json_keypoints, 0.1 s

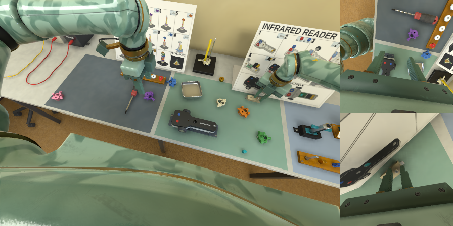R 580 -321 821, -1 0 -100, -51 -86 0, 20. L 384 173 1007, 1 0 -100, 100 -1 1, 58. Base. Camera 124 16 1361, 43 11 -90, 25 -97 0
{"right": {"points": [580.2, -320.6, 941.3, 589.6, -303.6, 821.2, 569.4, -337.9, 821.3]}, "left": {"points": [383.0, 173.4, 1127.4, 422.4, 172.5, 1007.6, 344.8, 173.6, 1007.2]}, "base": [0.0, 0.0, 0.000]}

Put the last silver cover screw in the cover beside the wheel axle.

{"right": {"points": [580.8, -320.7, 941.7, 585.0, -312.2, 821.6, 575.1, -329.5, 821.7]}, "left": {"points": [383.1, 173.4, 1127.3, 422.4, 172.5, 1007.5, 344.9, 173.6, 1007.1]}}
